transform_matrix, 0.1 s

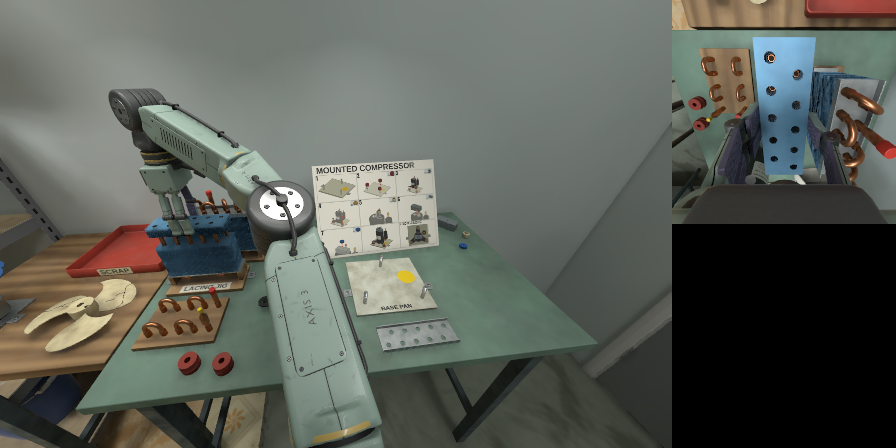R 587 511 202, 0 0 -100, 92 39 1, 55. Base. Head 17 33. Camera 241 26 493, 81 24 -54, 29 -96 0
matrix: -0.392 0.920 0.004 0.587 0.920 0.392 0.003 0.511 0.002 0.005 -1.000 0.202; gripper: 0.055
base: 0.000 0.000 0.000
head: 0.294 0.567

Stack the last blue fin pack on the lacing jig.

matrix: -0.392 0.920 0.002 0.587 0.920 0.392 0.004 0.511 0.003 0.004 -1.000 0.183; gripper: 0.050
head: 0.291 0.568
